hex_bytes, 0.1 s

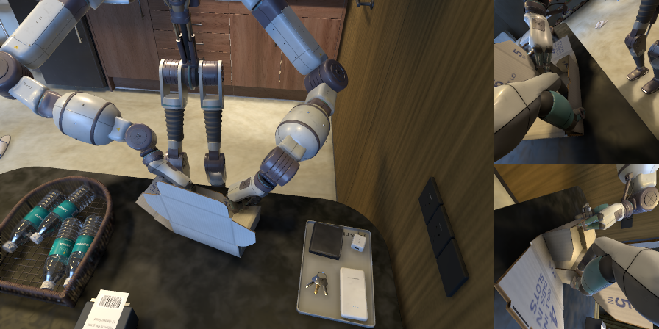R -228 849 656, -11 76 -64, 98 -1 -18, 0, tips 23 49 153, 25 66 154, 9 56 78. L -2 878 686, 11 99 -1, 99 -11 -9, 0, tips 35 -57 148, 24 -78 153, 9 -56 79. Base. Camera 910, 0 70 72, 100 0 0

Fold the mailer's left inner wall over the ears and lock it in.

800800800800800800FFF8008008008008008008008008007FB8087CD800800800FF37FA83F8207F37C0820800800800800800800
